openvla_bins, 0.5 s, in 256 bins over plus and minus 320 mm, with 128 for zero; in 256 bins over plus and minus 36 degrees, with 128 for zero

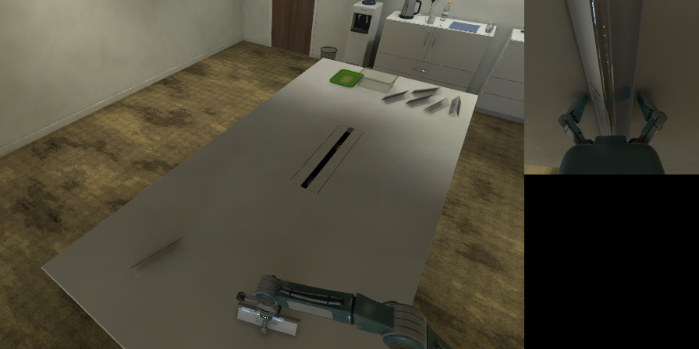R 18 487 1008, 0 74 67, 28 -65 71, 70. Base. Camera 1044, 0 -73 -68

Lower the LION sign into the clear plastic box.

128 128 128 128 128 128 104 128 128 128
